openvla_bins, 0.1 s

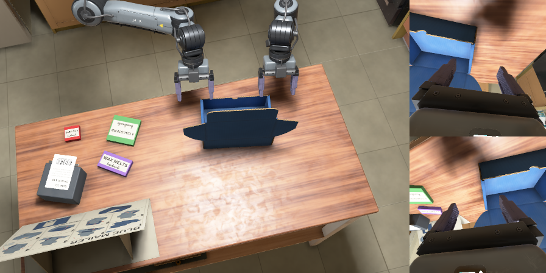R -31 -136 1361, 4 76 65, 100 -6 0, 94. L 238 -151 1361, 5 76 65, 100 -6 0, 94. Base. Camera 1343, -2 -39 -92

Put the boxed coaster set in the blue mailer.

128 128 128 128 128 128 255 128 128 128 128 128 128 254 128 128 126
